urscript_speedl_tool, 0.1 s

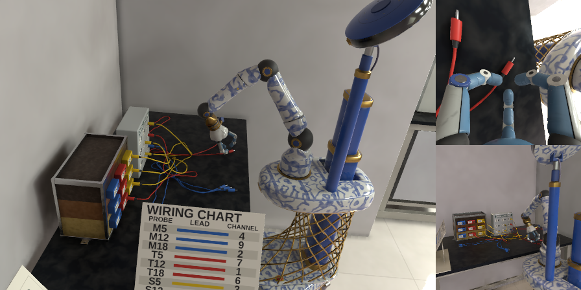R 121 958 1614, 49 86 17, 66 -24 -71, 25, tips 0 -20 133, 18 10 133, -17 10 132. Base. Camera 990, 4 50 86, 100 -7 0

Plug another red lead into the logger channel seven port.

speedl(in_tool([0.026, -0.005, 0.041, 0.27, 0.15, -0.55]), a=5)
rq_move(211)
set_thumb([0.000, 0.000, 0.000])
set_index([0.000, 0.000, 0.000])
set_middle([0.000, 0.000, 0.000])
set_base([0.000, 0.000, 0.00])
